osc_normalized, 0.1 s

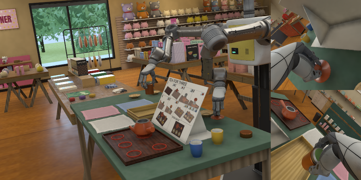R 620 -328 194, 1 0 -100, 96 26 0, 51, tips 13 16 134, 25 82 135, 7 85 136, -11 78 131. L 405 108 61, 1 1 -100, -67 -74 -1, 13, tips 16 -33 134, 26 -61 136, 7 -62 135, -11 -45 61. Base. Camera 1370 1418 593, -34 -92 -21, -92 37 -11

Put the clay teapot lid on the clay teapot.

[0.000, 0.000, 0.000, 0.000, 0.000, 0.000, 0.32, 0.000, 0.000, 0.000, 0.000, 0.000, 0.000, 0.000, 0.000, 0.000, 0.000, 0.000, 0.000, 0.001, 0.008, 0.104, 0.000, 0.000, 0.000, 1.00, 0.000, -0.007, -0.003, 0.000, 0.000, 0.000, 0.001, 0.008, -0.003, -0.003, -0.007, -0.003, 0.000, 0.000, 0.000]
